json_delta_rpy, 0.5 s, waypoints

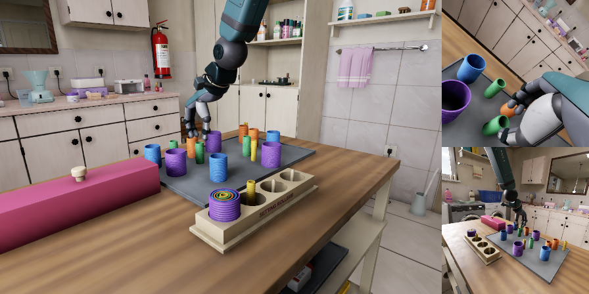R 702 7 90, 0 0 -100, 100 -1 0, 33, tips 15 23 124, 24 71 125, 6 71 126. Camera 138 417 274, 72 -62 -30, -66 -75 -2

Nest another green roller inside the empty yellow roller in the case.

{"arm": {"position": {"x": 0.4, "y": -0.1, "z": -30.4}, "rotation": {"roll": -0.1, "pitch": -0.1, "yaw": -0.1}, "grip": 0.24, "thumb": {"thumb_x": 1.0, "thumb_y": 5.0, "thumb_z": 0.0}, "index": {"index_x": 0.0, "index_y": -5.0, "index_z": 0.0}, "middle": {"middle_x": 0.0, "middle_y": -6.0, "middle_z": 0.0}}}
